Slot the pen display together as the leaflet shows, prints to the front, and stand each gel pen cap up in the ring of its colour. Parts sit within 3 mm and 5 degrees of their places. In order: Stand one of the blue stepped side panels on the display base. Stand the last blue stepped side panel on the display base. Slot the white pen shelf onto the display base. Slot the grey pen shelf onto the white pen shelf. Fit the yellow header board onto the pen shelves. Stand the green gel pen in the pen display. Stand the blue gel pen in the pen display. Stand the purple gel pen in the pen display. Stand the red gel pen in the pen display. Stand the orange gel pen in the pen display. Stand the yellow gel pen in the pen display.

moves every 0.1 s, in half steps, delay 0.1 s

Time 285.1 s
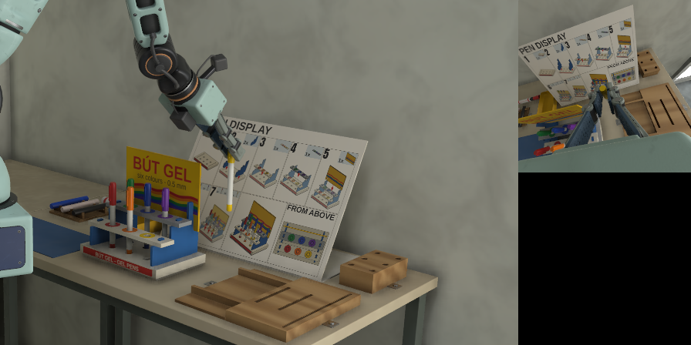C513 R490578646547567557578500437011e445463552

R398504511
R400510512
R401518513
R408526513
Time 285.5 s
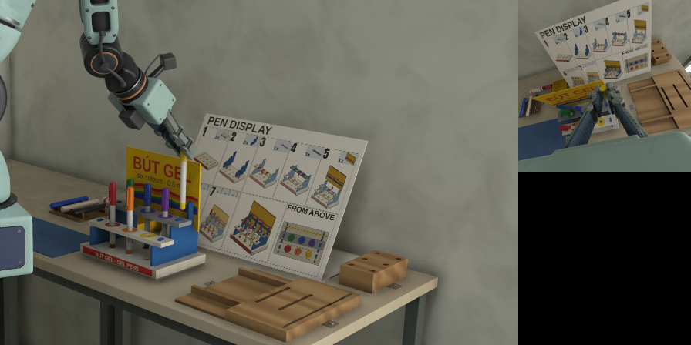C513 R468579648547567557577500437011e436460557

R426540510e499520549
R450548505
R475544503499500502500
R491534501
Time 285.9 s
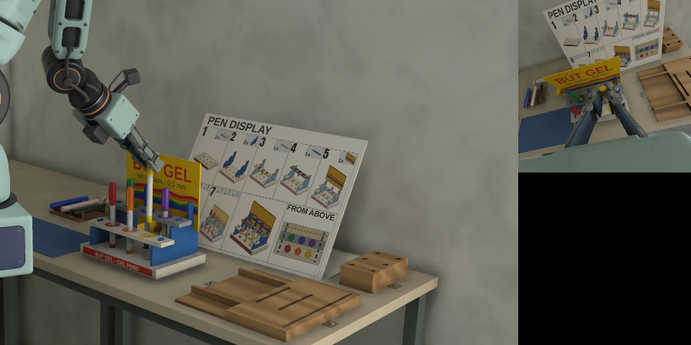C513 R453589650547568557577500437011e437466569

R500518500
hold
hold
R500498500
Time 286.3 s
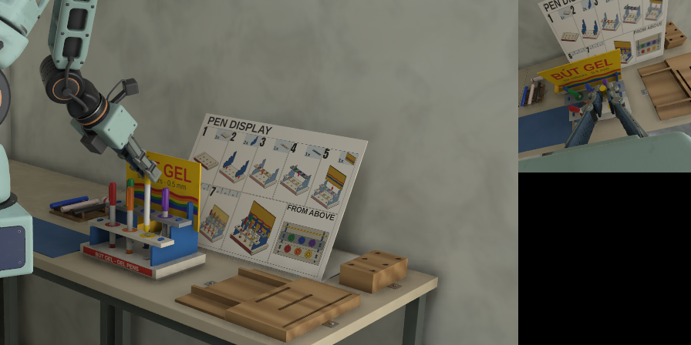C513 R453591650546568557577500437011e438468571

R500500500
R500508500501500498500
R502514501
R502518501
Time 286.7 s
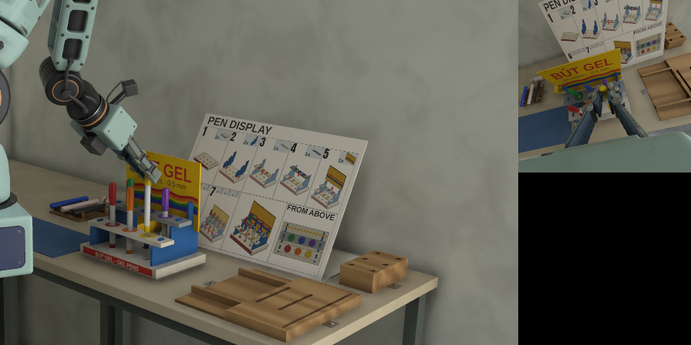C513 R453592650547567557577500437011e439468571

R500520500
R500526500
R500536500
R499546502
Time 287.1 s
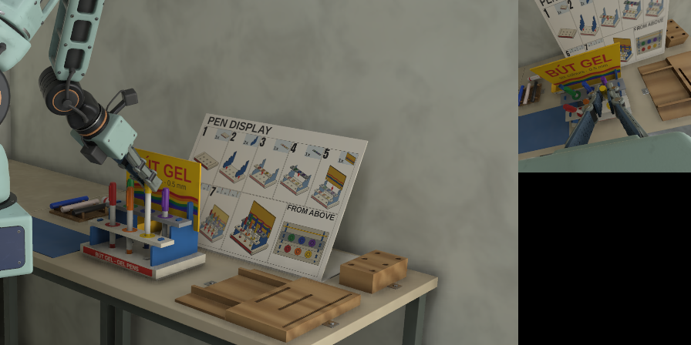C513 R453597650547567557577500437011e442472574

R499546502
R499538502
R500530500
R500524500
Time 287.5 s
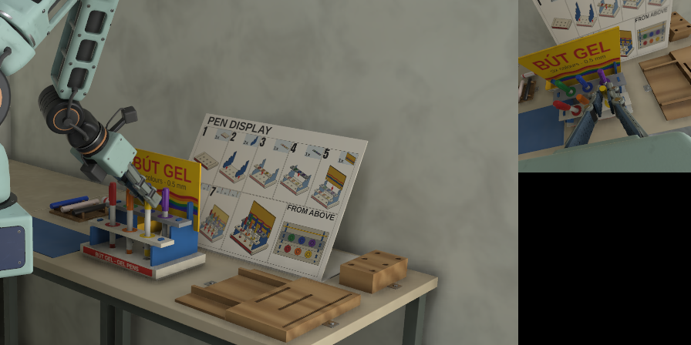C513 R453605650547567557577499437011e446479580

R500522500
R499512502
R500504500
R500502500
hold
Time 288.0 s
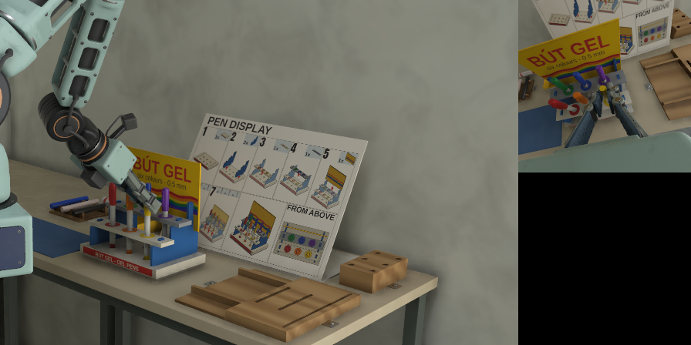C513 R453607650547567557577500437011e448482582

hold
R500502500500500500515
hold
hold
hold
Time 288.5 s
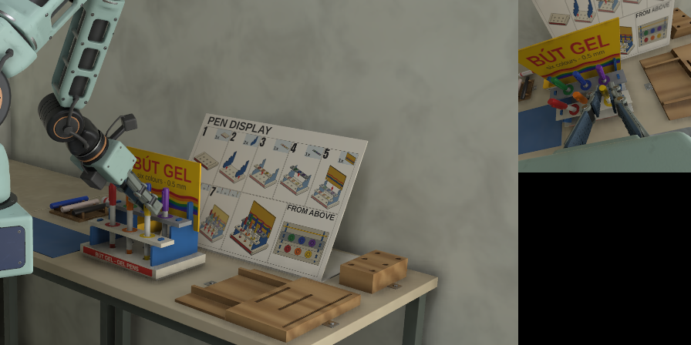C513 R453608650547567557577500437024e448482582

hold
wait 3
R488484486
R478466474
R471448466
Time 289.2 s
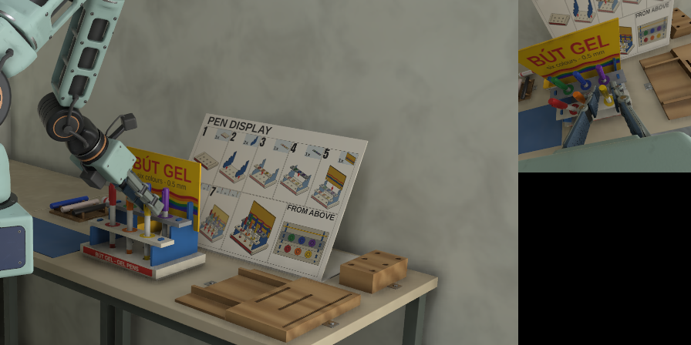C513 R452606649547567557577500437027e447481582

R472438464500500500540
R476430470500500500540
R481428479500502500540
R488442486498502499537
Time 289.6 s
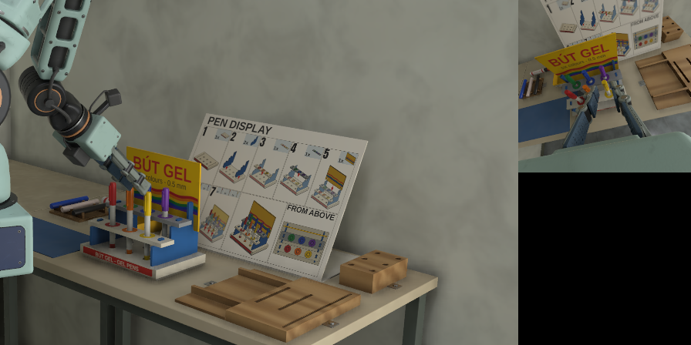C513 R446591641547567558577500437039e434464567

R492460492
R497482497
R500496500
hold
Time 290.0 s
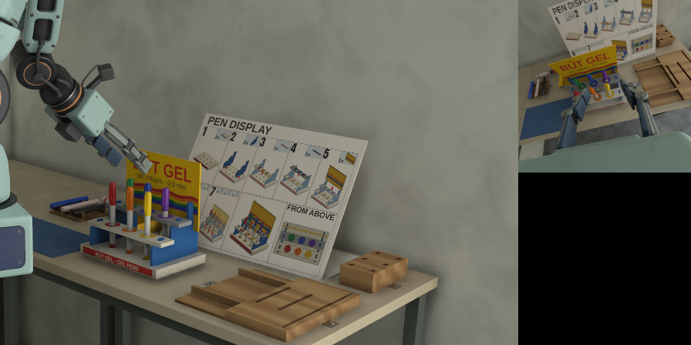C513 R444584640548567557577499436070e429460562

hold
hold
hold
hold
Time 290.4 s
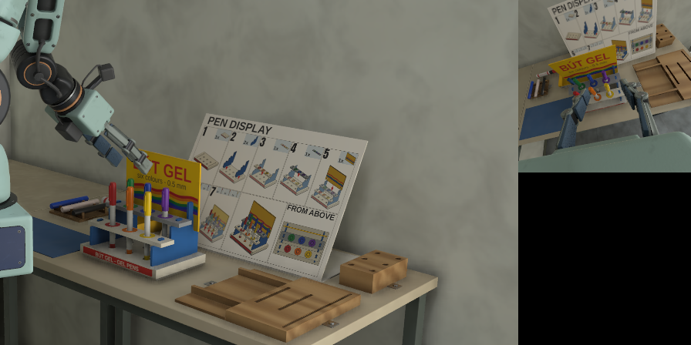C513 R445584640548567557577499436070e429460562

hold
hold
hold
hold
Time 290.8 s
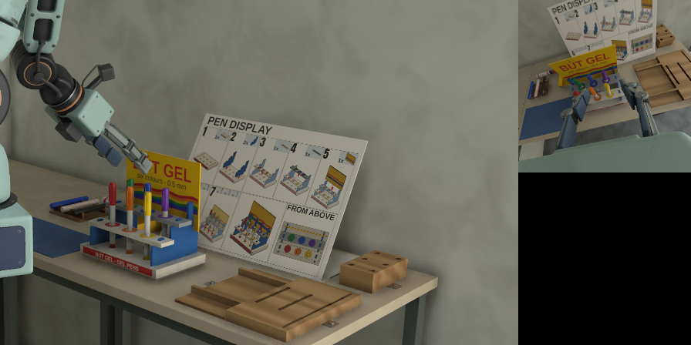C513 R445584640548567557577499436070e429460562

done
